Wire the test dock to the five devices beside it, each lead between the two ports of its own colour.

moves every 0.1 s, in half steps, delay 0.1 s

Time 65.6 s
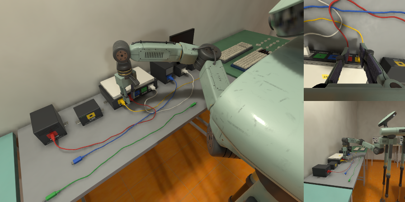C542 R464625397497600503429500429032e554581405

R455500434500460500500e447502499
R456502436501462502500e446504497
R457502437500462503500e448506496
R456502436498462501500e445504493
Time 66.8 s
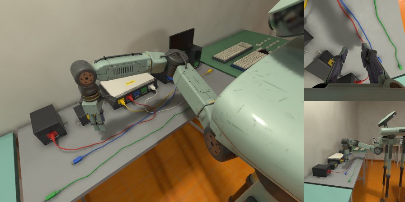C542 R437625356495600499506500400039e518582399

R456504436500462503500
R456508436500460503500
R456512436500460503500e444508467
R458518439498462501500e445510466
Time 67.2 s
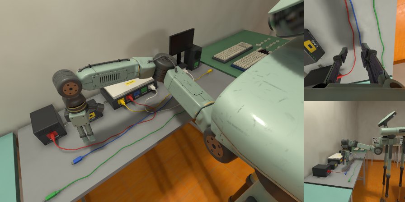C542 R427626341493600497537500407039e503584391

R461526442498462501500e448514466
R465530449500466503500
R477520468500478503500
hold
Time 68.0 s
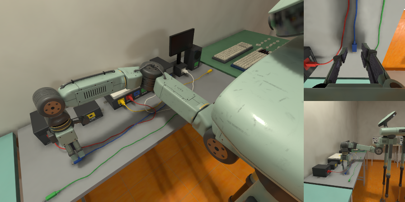C542 R418632329493600495560500420039e494588385

R495560496
R498546497
R499526498
Re499494498
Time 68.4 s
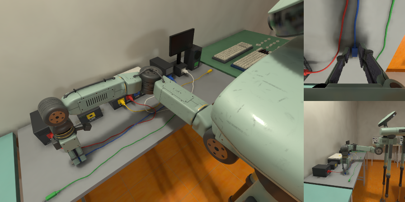C542 R417642329494600495561500421026e493593385

hold
R500500500500500500474
hold
hold
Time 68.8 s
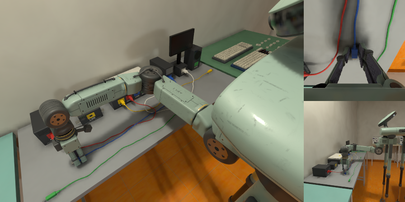C542 R417643329494600495561500421025e493592385

hold
hold
hold
hold
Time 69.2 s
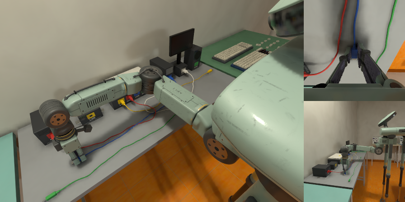C542 R417643329494600495561500421016e493592385

hold
hold
hold
R500468500500508500500
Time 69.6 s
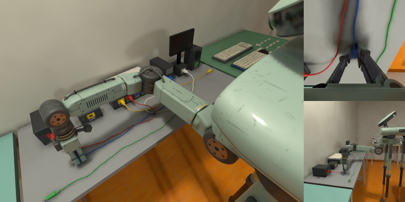C542 R417643329494600495561500421016e493592385

R501436504500516500500
R505418521500526500500
R512426543500534500500
R517454567500536500500e539470523
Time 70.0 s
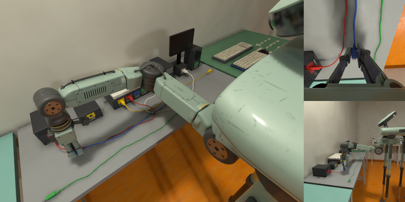C542 R418630332493600496550500413016e494587385

R518478583500536500500e547482530
R521494591500538500500e552490534
R521498591500538500500
R525500593502538499500
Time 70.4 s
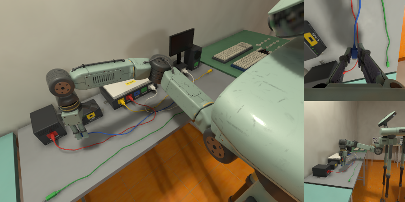C542 R422626349492600498525500403016e504583391

R527500592502536499500
R536502587500536500500
R545500583500538500500e566496529
R558500574502538499500e572492527
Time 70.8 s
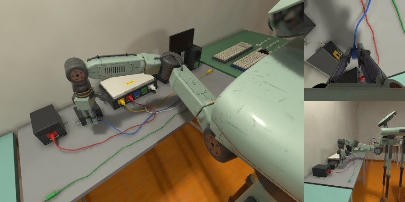C542 R429626367491600500499500400016e515584397

R568500567500538497500e578492525
R572500559499536498500e578498522
R575500559500538500500e584500521
R574500558500536500500e579496514
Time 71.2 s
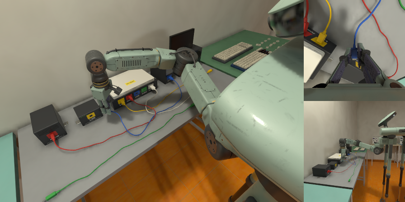C542 R443626381492600502472500404016e531583403

R574500558500536497500
R575500556500536497500
R575500556500538500500
R575500556500538500500e579500500
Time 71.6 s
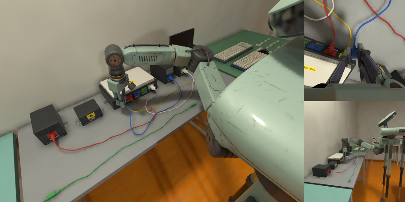C542 R458626393493600504448500415016e548582405

R575500559499538498500e578496495
R574506558499536498500e574500493
R568516557500536500500e569508492
R546536543502528499500e544514496
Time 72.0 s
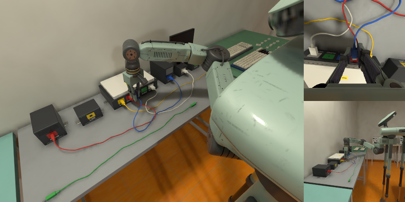C542 R474627404494600505427499432016e564583405

R527548530502518499500e522520499
R508536514e508514501
R502514506500502500500
hold
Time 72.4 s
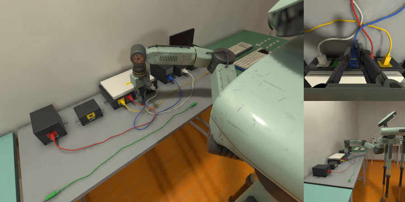C542 R479634410495600507420500441016e571586404

hold
hold
hold
R499498498
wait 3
